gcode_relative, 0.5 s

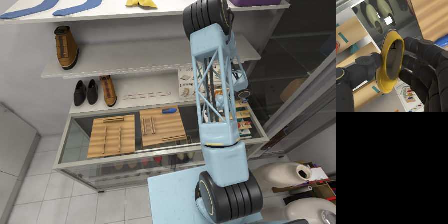R 548 -232 1128, 18 26 -95, 52 79 32, 28, tips 0 -27 176, 30 24 178, 0 24 178, -30 24 178. Base. Head -12 53. Camera 13 188 1960, 59 -12 -80, -20 -98 0

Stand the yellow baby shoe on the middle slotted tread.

G91 G1 X-14.7 Y-89.3 Z7.3 A1.3 B-0.9 C-34.2 S13.2
